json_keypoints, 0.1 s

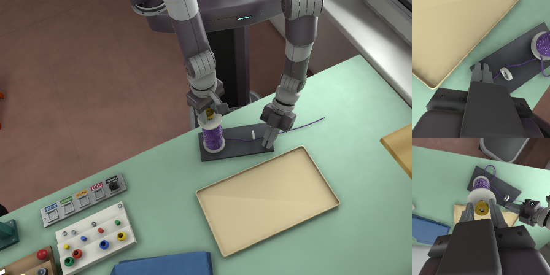R 380 -69 198, 0 -1 -100, -62 78 0, 38. L 410 104 28, 45 -38 -81, -64 -77 0, 5. Base. Camera 972 -35 1089, -50 -5 -87, 9 99 -11
{"right": {"points": [380.2, -68.7, 317.9, 397.8, -91.9, 198.0, 361.8, -46.8, 197.8]}, "left": {"points": [355.8, 149.3, 124.9, 401.9, 94.3, 27.9, 417.8, 113.4, 27.9]}, "base": [0.0, 0.0, 0.000]}

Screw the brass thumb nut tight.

{"right": {"points": [381.5, -68.5, 317.7, 400.7, -93.6, 197.6, 360.1, -44.6, 197.8]}, "left": {"points": [355.8, 149.1, 121.0, 400.4, 93.7, 23.3, 418.0, 114.9, 23.3]}, "base": [0.1, 0.1, 0.000]}
